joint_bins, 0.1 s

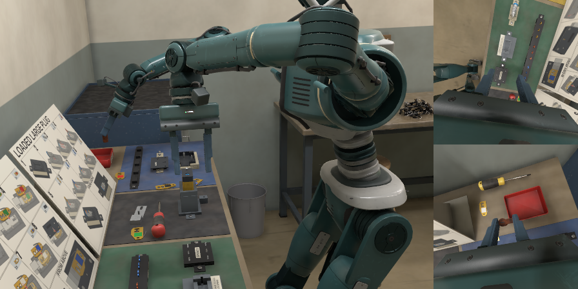R joints 104 48 -122 72 -91 43 31, 655 -380 132, 54 -2 -84, -6 -100 -1, 29. L joints 131 51 -124 113 -76 91 143, 409 284 233, 0 23 -97, 100 -1 0, 48. Torso joints 427. Base. Camera 451 1126 554, -10 -94 -31, -99 12 -4

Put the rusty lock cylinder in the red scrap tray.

118 127 131 116 135 123 115 0 128 128 128 128 128 128 128 112 128 128 128 128
